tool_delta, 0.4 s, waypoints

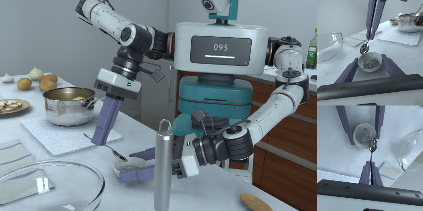R -132 312 688, -32 92 -24, -41 -36 -84, 7. L -53 369 662, -93 34 14, 15 0 99, 82. Camera 1294, 1 30 95, 100 -4 0

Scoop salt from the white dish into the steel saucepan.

R500500500500499500494 L501499501499498498494
